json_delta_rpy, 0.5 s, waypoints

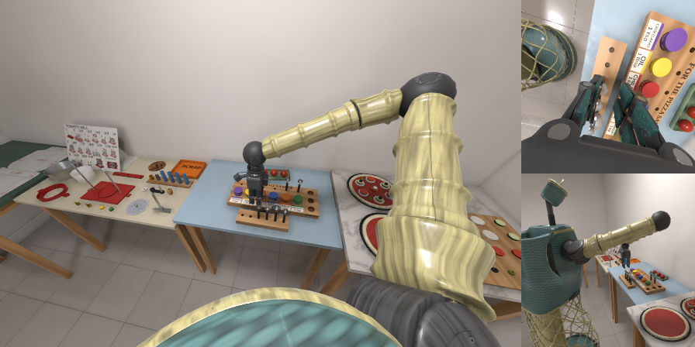R 592 -222 163, 1 0 -100, 82 -57 1, 32. Base. Head -24 41. Camera 127 -34 741, 69 -31 -66, -41 -91 0

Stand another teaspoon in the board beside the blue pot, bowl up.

{"arm": {"position": {"x": -2.7, "y": 3.6, "z": -48.1}, "rotation": {"roll": 0.4, "pitch": 0.1, "yaw": 0.0}, "grip": 0.28}}
